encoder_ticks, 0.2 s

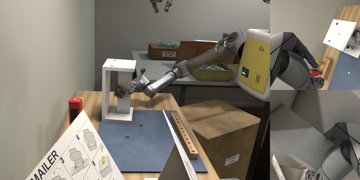R joints 34 46 -52 91 20 13 123, 700 -105 157, 3 100 0, 100 -3 3, 20, tips 15 25 131, 24 67 131, 6 55 131, -11 66 131. L joints 151 46 -113 95 127 -63 25, 583 28 556, 0 30 -95, -81 56 17, 12, tips 15 -31 134, 16 -71 135, 7 -47 80, -11 -43 71. Torso joints 683. Base. Camera 805 1023 590, -13 -93 -35, -99 12 6
2433,2572,1454,3088,2279,2194,3448,20,15,25,131,24,67,131,6,55,131,-11,66,131,3765,2567,763,3126,3489,1327,2335,12,15,-31,134,16,-71,135,7,-47,80,-11,-43,71,683,0,0,2048

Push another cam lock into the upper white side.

2429,2568,1455,3081,2277,2201,3440,5,10,67,115,22,52,126,6,48,128,-11,62,130,3781,2616,728,3203,3473,1357,2349,12,15,-31,134,16,-71,136,7,-47,80,-11,-43,71,683,0,0,2048
